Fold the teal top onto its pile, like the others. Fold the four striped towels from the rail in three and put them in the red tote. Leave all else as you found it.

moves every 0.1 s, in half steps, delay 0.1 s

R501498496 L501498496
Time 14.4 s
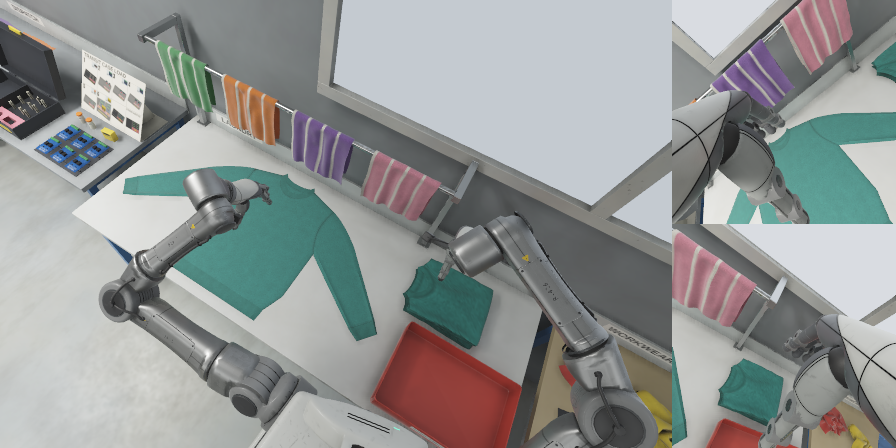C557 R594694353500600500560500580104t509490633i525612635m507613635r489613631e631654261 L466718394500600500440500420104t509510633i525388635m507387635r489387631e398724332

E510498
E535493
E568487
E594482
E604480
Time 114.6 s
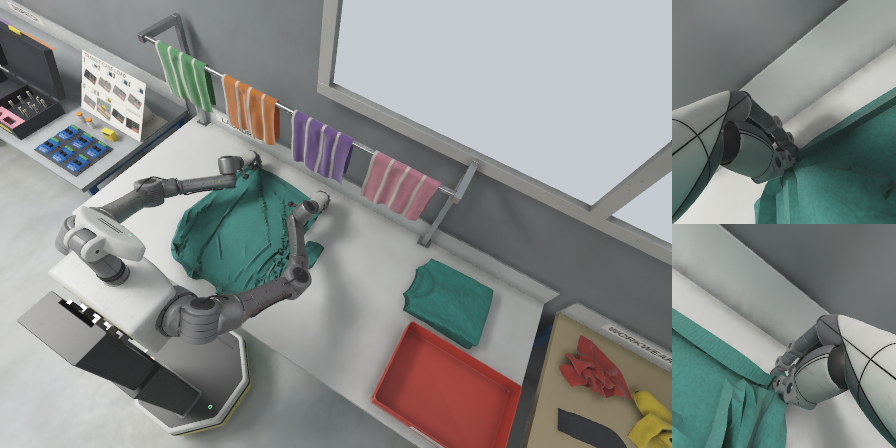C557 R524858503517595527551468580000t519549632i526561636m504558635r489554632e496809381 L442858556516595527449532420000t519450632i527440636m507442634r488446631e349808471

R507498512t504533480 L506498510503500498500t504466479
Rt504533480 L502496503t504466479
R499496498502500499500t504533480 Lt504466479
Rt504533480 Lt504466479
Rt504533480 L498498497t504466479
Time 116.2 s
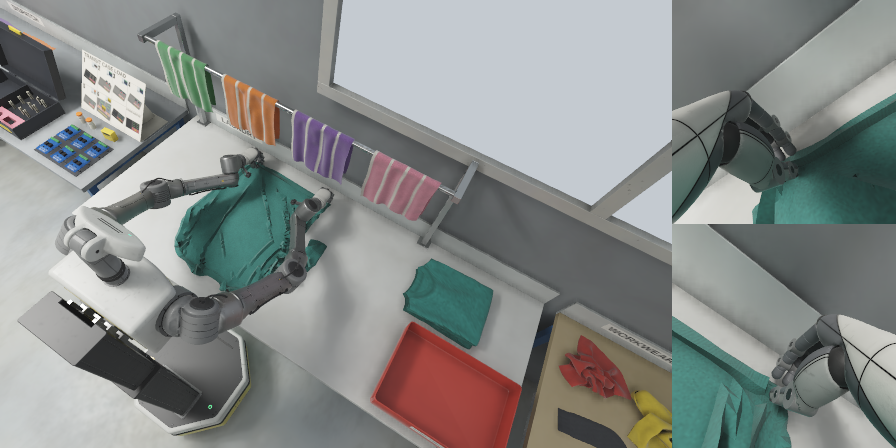C557 R527858509520593532549462578010t516537634i525563635m507563635r489563632e491808386 L445858562520593531451537421009t516463634i524438635m506438635r488438631e354808469

R506496506505500497500t500501500i500501500m500501500r500501500 L503498505505500497500t500501500i501498500m500498500r500499500
R504496507505500497500t500497500i500504500m500504500r500504500 L504496507505500497500t499503500i500495500m500495500r500496500
R504496507507500496500t500499500i500501500m500501500r500500499 L504498510505500497500t500501500i500499500m500499500r500499500
R507494512509500495500t499496500i500504500m500504500r500504500 L507494512509500495500t499503500i500496500m500496500r500496500
R510496513509500495500t500499500i500501500m500501500r500501500 L507494512509500495500t500501500i500499500m500499500r500499500
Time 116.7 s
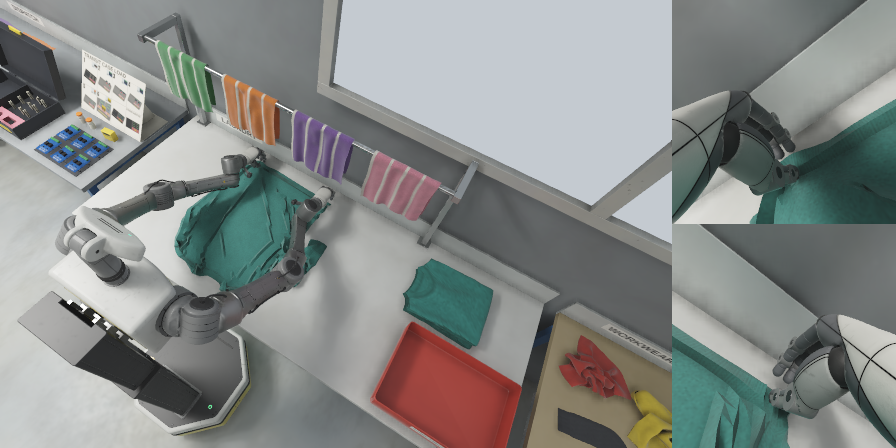C557 R528857512523590536548457577016t516534634i525567635m507567635r488567631e489809388 L446858564522591535452542423017t516466634i525433635m506433635r488433631e358809468

R508494514509500495500t499497500i500503500m500504500r500504500 L507494512509500495500t499504500i500496500m500496500r500496500
R506494510507500496500t500499500i501500500m500501500r500501500 L507492512509500495500t500501500i500499500m500499500r500499500
R504492507505500497500t499496500i500503500m500503500r500503500 L506492506t499504500i500496500m500496500r500496500
R504490502505500497500t500499500i500501500m499500500r501500500 L504490502503500498500t500501500i500499500m500499500r500499500
R501484497t499497500i500504500m500503500r500503500 L497482499503500498500t499504500i500496500m500496500r500496500
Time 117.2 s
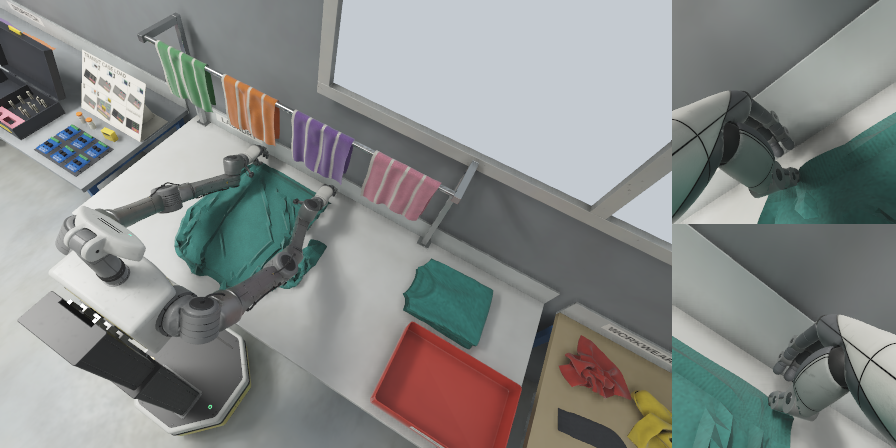C557 R531857516526587541546451574022t515531634i525569635m507570635r488571631e483808393 L449857569526587541454549426023t515469634i525430635m506430635r488429631e367809465

R499476494t500500499i500501500m500501500r500501500 L492476495t500501500i500499500m500499500r500499500
R500466488t499497500i500503500m500504500r500504500 L490468495t499504500i500496500m500496500r500496500
R501460486t500499500i499500500m500501500r500501500 L489460493t500501500i500500501m500499500r500499500
R502458485t499496500i500503500m500503500r500503500 L484456493t499504500i500497500m500497500r500496500
R503456482t500499500i500501500m501500500r499500500 L484456493t500501500i499500500m501500500r501500500e461482521
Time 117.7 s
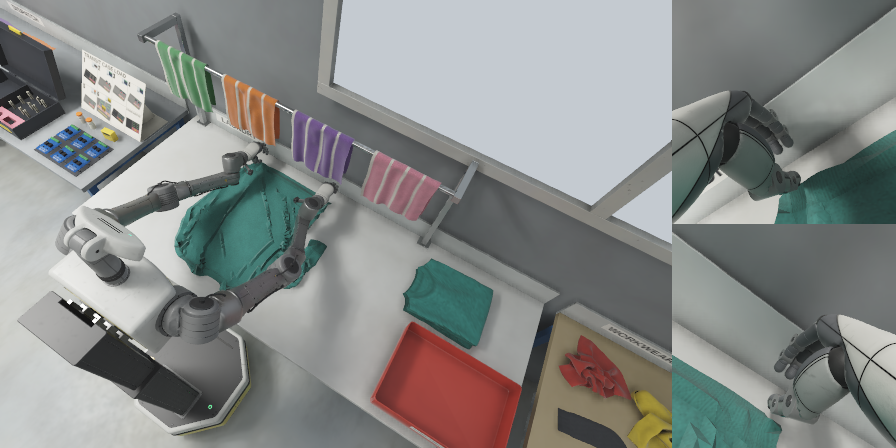C557 R532851515527586543545450573029t515528634i525573635m506574635r489574631e487808390 L448851569527586542454550427031t515473634i525425635m506425635r488425631e361808467

R502460480t499496500i500504500m500503500r500503500 L481460493t499504500i500496500m500497500r500497500e466482521
R502464480t499494500i500506500m500506500r500506500 L481462493t499506500i500493500m500494500r500494500
R501470476t499491500i500509500m500510500r500510500 L479470489t499509500i500490500m499491500r500490500
R502474468498500501500t499491500i500510500m500510500r500510500e531490474 L475476490498500501500t499508500i500492500m500491500r500491500
R498478459497500502500 L468478487497500502500i500495500r500495500
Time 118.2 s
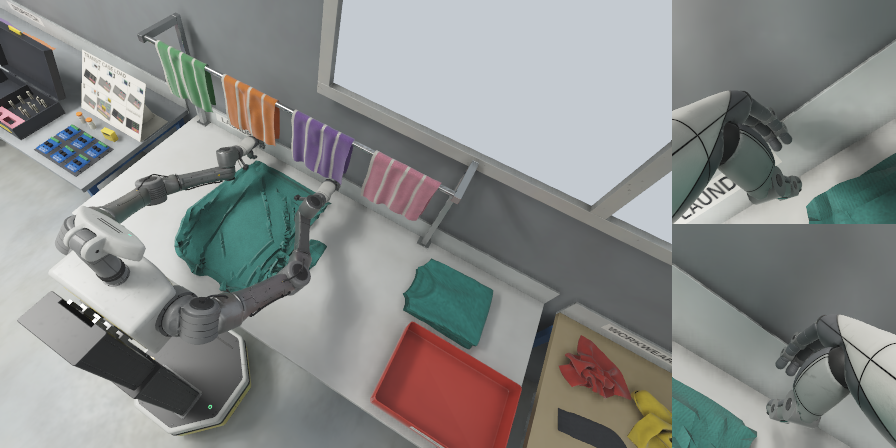C557 R533841510527586543545450573043t514521634i525580635m507580636r489581631e496807382 L444842567527586543454550427045t514480634i525418635m507419635r489418631e349806472

R498478447495500503500i500503500 L462476484497500502500
R495480435493500504500 L455478476495500503500
R495480426491500505500 L448480473493500504500
R494482417490500506500e546482437 L445480471491500505500
R493480413488500507500 L442482470491500505500
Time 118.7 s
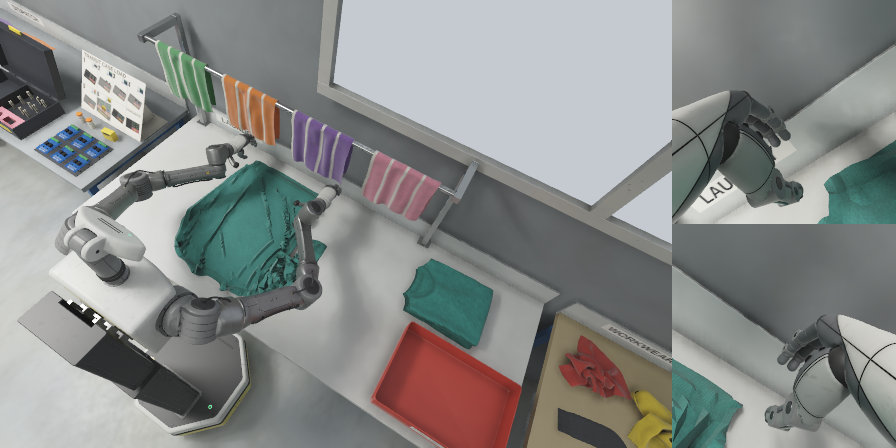C557 R532837496525589539547454575055t513515634i525586635m507587636r489587631e507805368 L433837563525589539453547425055t513485634i525413635m507413635r489413631e334804475

R494482405486500508500 L438482468490502506500e434470510
R492482402486498508500 L435482467490502506500e433466508
R491484398486498508500 L432482466488500507500
R490484396486500508500 L431484465488500507500
R490484396485500509500e531460425 L431484465488500507500
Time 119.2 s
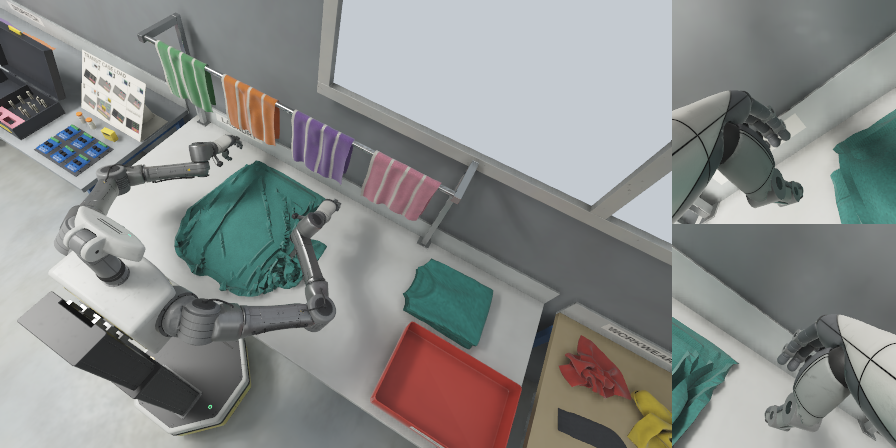C557 R529832471519594529549465580055t513515634i525586635m507587636r489587631e518799347 L416833554520593532451538422055t513485634i525413635m507413635r489413631e315797476

R490486396485500509500e528454427 L431486465488500507500
R491486400485500509500e522456428 L435486467487500506500
R491488405486500508500e518456433 L438488468489500505500
R491488409486500508500 L442488470490500506500
R491490416486500508500 L446488472490500506500
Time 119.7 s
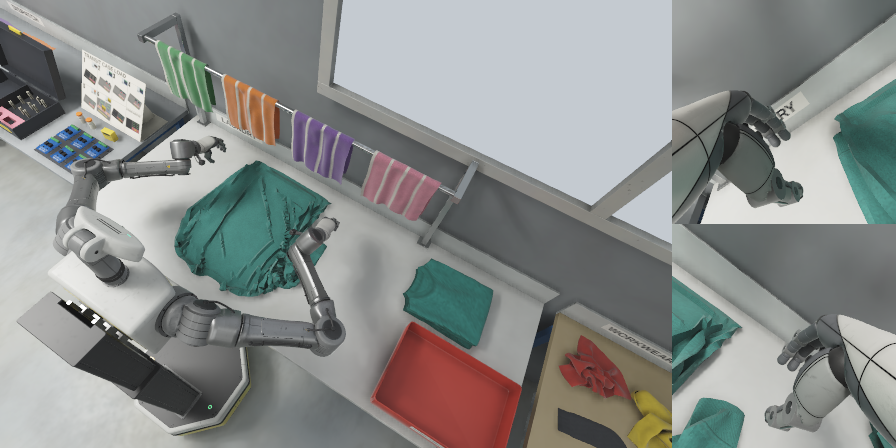C557 R526829444512598518551478583055t513515634i525586635m507587636r489587631e525789325 L399829545515596523449527418055t513485634i525413635m507413635r489413631e297789474

R492490425488500507500 L452488475491500505500
R494490433490500506500 L456492478491500505500
R496492444493500507500 L462492481493500504500
R496494455494500506500 L470492486495500503500
R497494472 L482494490
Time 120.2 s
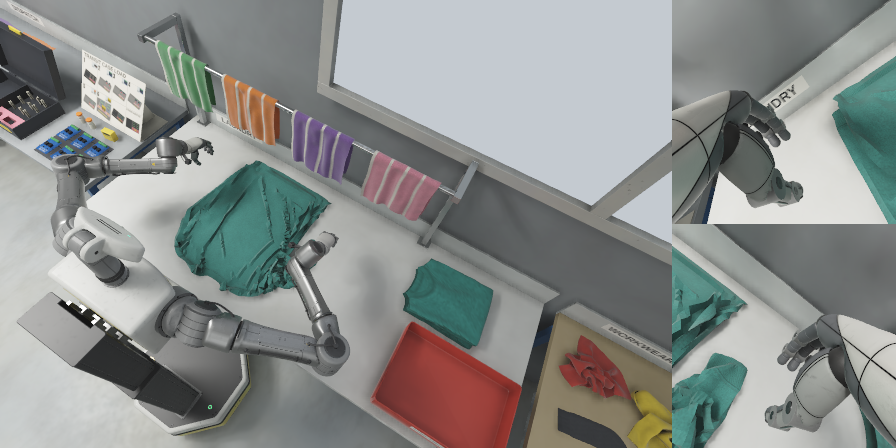C557 R524827425506599509552489585055t513515634i525586635m507587636r489587631e526778310 L386827539510598516448519417055t513485634i525413635m507413635r489413631e286781471

hold
hold
hold
R497508511498500501500m500499500r500499500 L519508507498502501500i500501500m500501500r500501500
R496516524t500501500i500499500m500498500r500498500 L541516517497502502500t500499500i500502500m500502500e551512525
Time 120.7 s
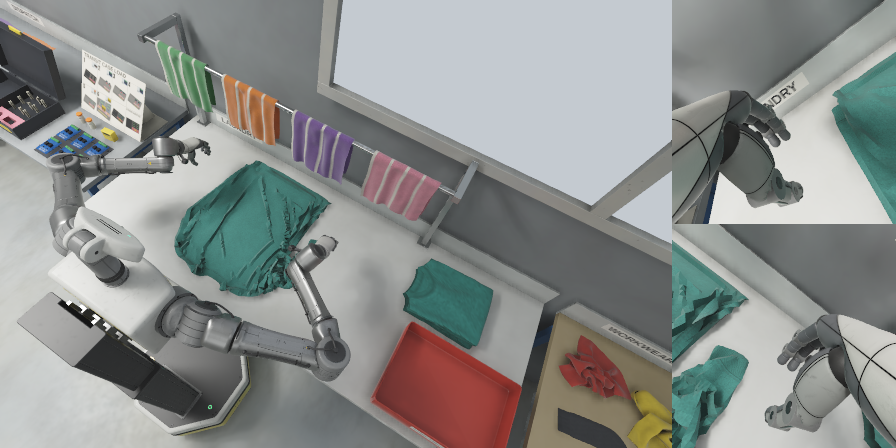C557 R524827421505600508552491585055t513515634i525586635m507587636r489587631e526776307 L384827538510598515448518417055t513485634i525413635m507413635r489413631e285779471

R494522536497502499500 L561522526495504503500
R495524541497502502500t500502500i500498500m500498500 L567522529496504505500t500498500r500501500
R493526542497500502500t500504500i500498500r500499500 L570524530496504505500t500496500i500502500m500501500r500501500
R491526543498500501500t501510499i500495500m500497500r500498500 L570524530495504503500t501491499i500505500m500503500r500502500
R491528543498500501500t500502500i500499500m500499500 L570526530495506503500t500498500i500501500m500501500
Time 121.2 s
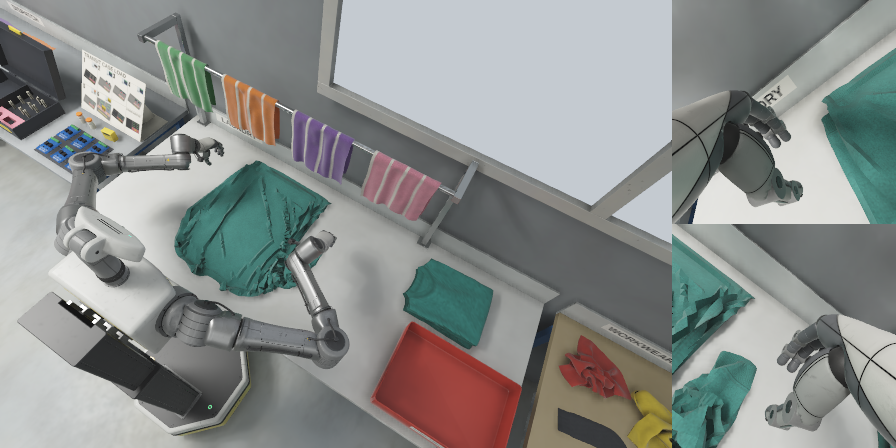C557 R523833431503600505553494585051t513517634i525585635m507584636r489585631e526783318 L399833544506599510445512418051t513483634i525415635m507415635r489414631e302784477

R493530542498500501500i500499500m500499500 L567528529495506503500t500501500i500501500m500501500
R493530539498500501500r500499500e493522549 L560528529496504505500i500499500r500501500
R493530535498500501500 L552530527498504504500m500501500r500501500
R494532529498500501500t500499500 L541532522497506502500
R492536526498500501500 L535536519497506502500
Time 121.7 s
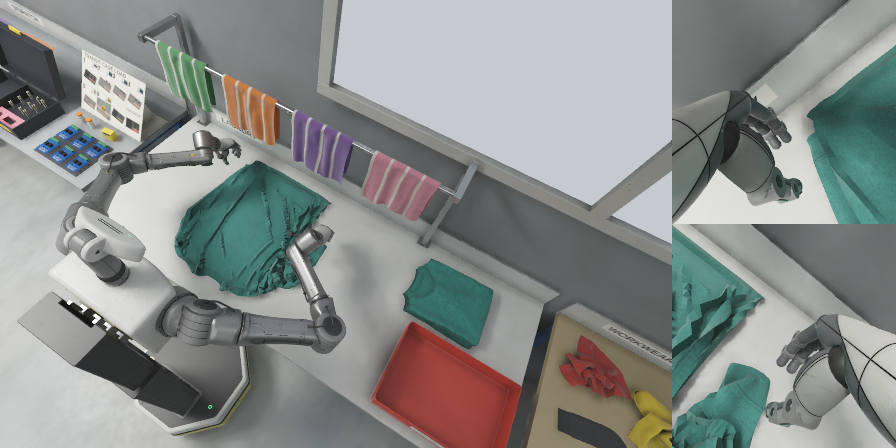C557 R521841442502600502553497585047t513520634i525583635m507583635r489583631e524790330 L416841552503600504440505420047t513481634i525417636m507417635r489416631e324787482

R494538525498500501500 L530538519498504504500
R495540522498500501500 L528540518499504503500
R496534516498500501500 L521534515498504501500
R496526512 L515524509498504501500
R497512507 L505512504
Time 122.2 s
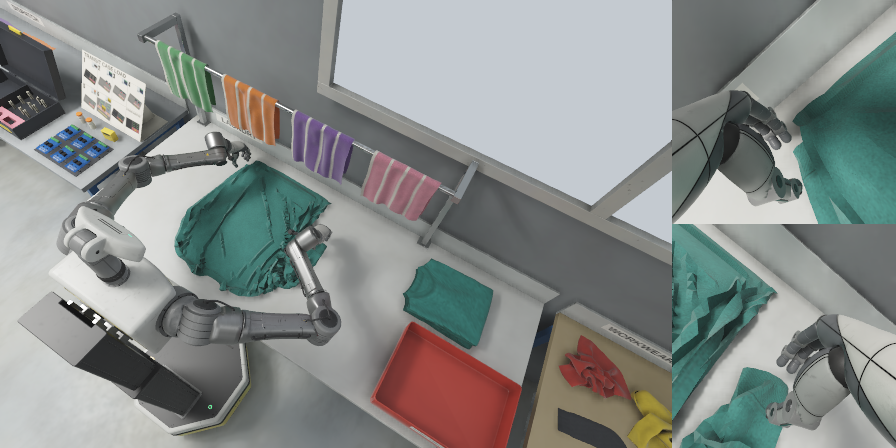C557 R520852448500600500553500585048t513519634i525583635m507583635r489583631e521797338 L424852557500600500436500423047t513481634i525417636m507417635r489416631e340789481

hold
hold
L499498498
hold
hold
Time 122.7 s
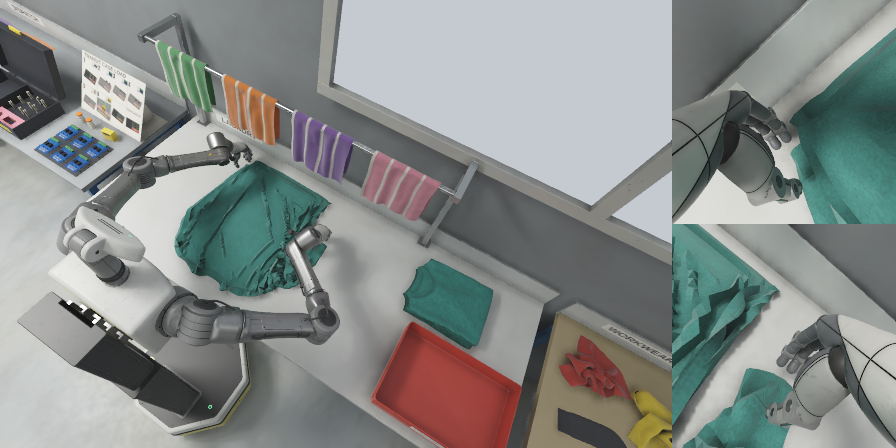C557 R520854449500600500553500585048t513519634i525583635m507583635r489583631e520798339 L425854558500600499436500423047t513481634i525417636m507417635r489416631e343790481

R498514501 L495512496
R498528501 L493526493
R497522499 L493522493
R497506499500500500500
hold
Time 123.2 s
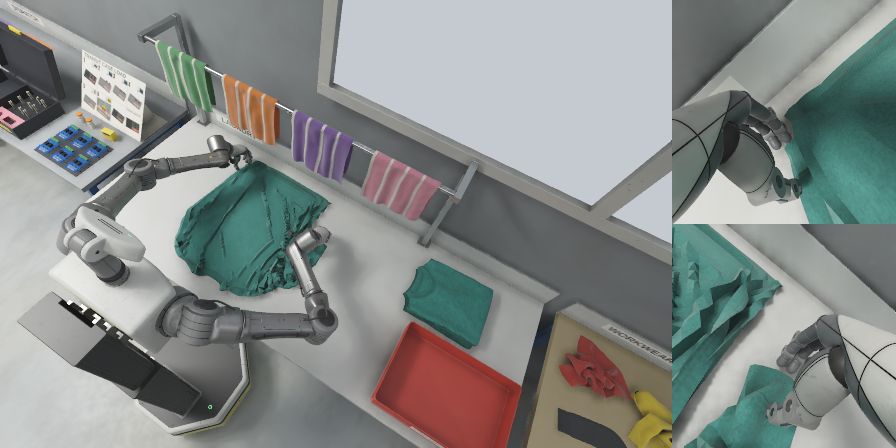C557 R520858449500600500553500585048t513519634i525583635m507583635r489583631e519800339 L425858557500600499436499423047t513481634i525417636m507417635r489416631e343792480

hold
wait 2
L499500498
R499502498 L499502498
R499504498 L498502497
R499506498 L498502497
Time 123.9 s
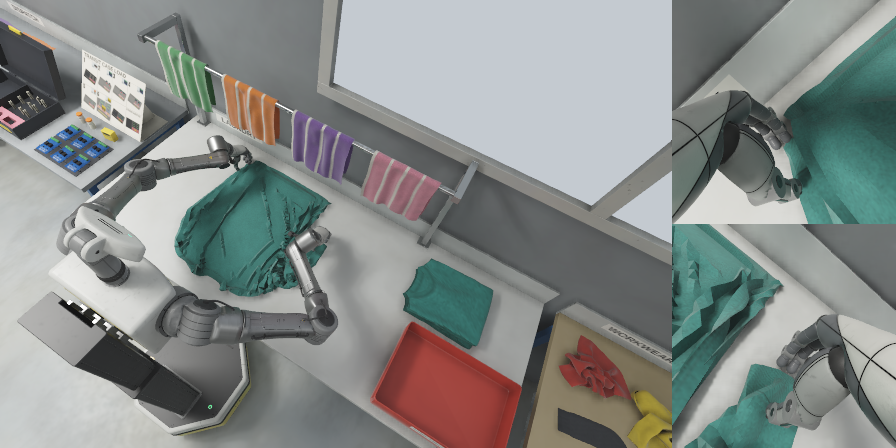C557 R520858449500600500553500585048t513519634i525583635m507583635r489583631e519801339 L425858558500600500436500423047t513481634i525417636m507417635r489416631e343792480

R499504498 L498504497
R499504498 L498504497
R499504498 L498504497
R496504498 L499502498
R496504498 L499502498
